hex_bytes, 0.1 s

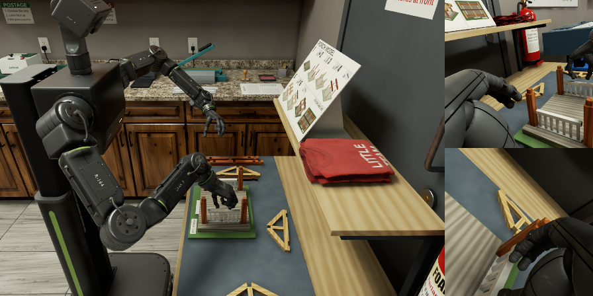R 7 690 809, 0 100 0, 100 0 2, 29, tips 12 18 105, 20 60 105, 5 60 105, -8 34 56, -18 33 50. L -40 603 1173, -13 76 -64, -78 32 54, 73, tips 12 4 105, 20 -82 105, 5 -82 105, -8 -34 55, -18 -33 50. Base. Camera 812, 0 50 87, 100 0 0

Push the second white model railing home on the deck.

8008008007FD7FD80AA53800800800800800800800800800800800800800800800800800800800800800188800800800800800800800800800800800800800800800800800800
